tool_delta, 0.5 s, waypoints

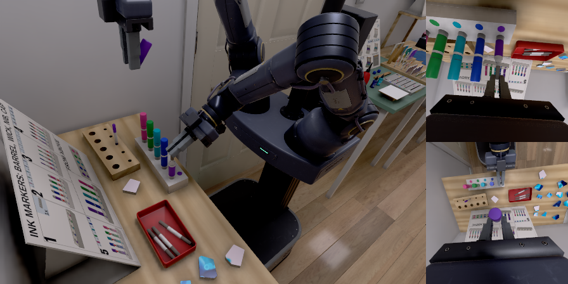R -134 231 495, 0 100 -1, 58 -1 -82, 19. L -51 488 519, -67 57 -47, 58 0 -82, 8. Base. Camera 631, 8 65 76, 99 -12 0

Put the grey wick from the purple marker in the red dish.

R501500500500500500481 L437503457501520518492 B500500500
